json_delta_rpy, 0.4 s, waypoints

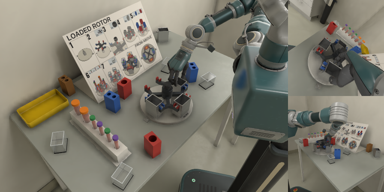R 296 -267 880, -1 0 -100, 52 86 0, 46, tips 15 15 125, 24 76 126, 6 76 126, -10 43 55, -22 42 50. Base. Camera 263 551 1583, 17 -69 -71, -97 -23 -1

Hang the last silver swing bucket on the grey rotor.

{"arm": {"position": {"x": 14.9, "y": -50.7, "z": 39.6}, "rotation": {"roll": 0.0, "pitch": 0.0, "yaw": -10.5}, "grip": 0.68, "thumb": {"thumb_x": 0.0, "thumb_y": -9.5, "thumb_z": 0.0}, "index": {"index_x": 0.0, "index_y": 10.2, "index_z": 0.0}, "middle": {"middle_x": 0.0, "middle_y": 10.7, "middle_z": 0.0}, "ring": {"ring_x": 0.1, "ring_y": -2.8, "ring_z": 5.3}, "little": {"little_x": 0.5, "little_y": -2.1, "little_z": 4.6}}, "base": {"forward": 0.1, "left": 0.2, "turn_left": 0.0}}
